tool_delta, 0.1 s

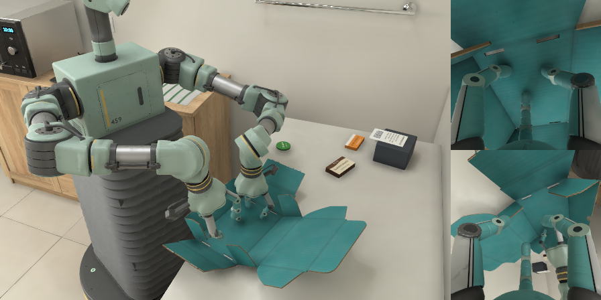R -31 704 720, 26 95 16, 4 -18 98, 56, tips 0 -36 146, 31 18 147, -31 18 147. L 53 831 889, 0 100 0, 93 0 -38, 56, tips 0 36 146, 30 -18 147, -31 -19 147. Base. Camera 848, -2 56 83, 100 3 0

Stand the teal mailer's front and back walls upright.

R477487511499511523501t500500500i500500500m500499500 L501498516499500500513i506492503m492495503
